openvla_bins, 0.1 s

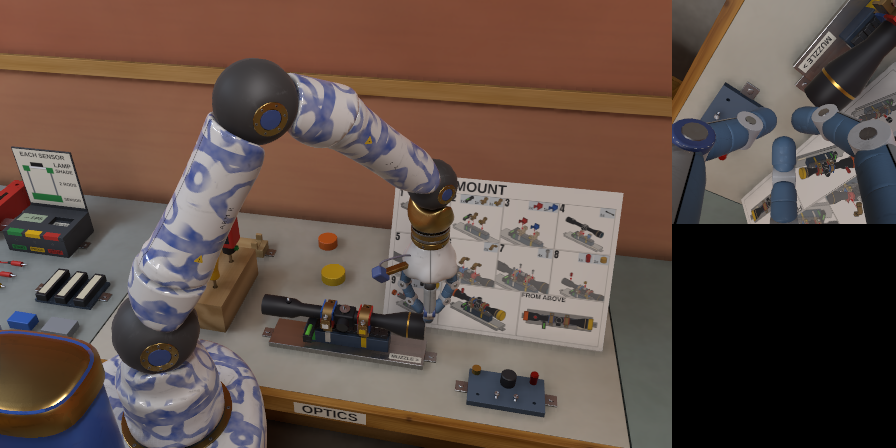R 156 144 1094, 6 80 59, 9 -59 80, 14, tips 0 -15 146, 13 7 147, -13 8 146. Base. Camera 915, -3 -82 -57

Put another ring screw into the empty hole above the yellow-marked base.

147 133 120 129 150 147 25 128 128 128 128 128 128 128 128 128 128 128 128
